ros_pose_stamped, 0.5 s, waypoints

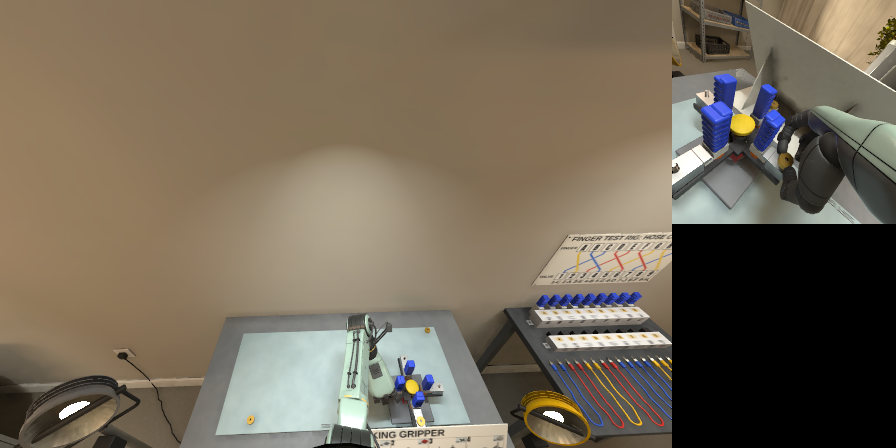R 461 -139 111, 6 -16 -98, -94 -34 0, 3, tips 10 40 129, 34 69 131, 8 54 89, -13 49 80. Base. Camera 117 6 1071, 80 5 -60, 7 -100 0
pose: {position: {x: 0.4609, y: -0.1391, z: 0.1108}, orientation: {x: 0.815, y: -0.573, z: 0.070, w: 0.051}}
gripper: {position: 0.0029}
thumb: {thumb_x: 0.0102, thumb_y: 0.0395, thumb_z: 0.1294}
index: {index_x: 0.0338, index_y: 0.0692, index_z: 0.1306}
middle: {middle_x: 0.0083, middle_y: 0.0538, middle_z: 0.0891}
ring: {ring_x: -0.0134, ring_y: 0.0488, ring_z: 0.0796}
base: {forward: 0.0000, left: 0.0000, turn_left: 0.000}

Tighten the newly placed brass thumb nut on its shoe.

pose: {position: {x: 0.4607, y: -0.1397, z: 0.1104}, orientation: {x: 0.815, y: -0.573, z: 0.070, w: 0.051}}
gripper: {position: 0.0000}
thumb: {thumb_x: 0.0235, thumb_y: 0.0402, thumb_z: 0.1275}
index: {index_x: 0.0256, index_y: 0.0701, index_z: 0.1294}
middle: {middle_x: 0.0082, middle_y: 0.0538, middle_z: 0.0892}
ring: {ring_x: -0.0134, ring_y: 0.0488, ring_z: 0.0788}
base: {forward: 0.0001, left: 0.0000, turn_left: 0.000}
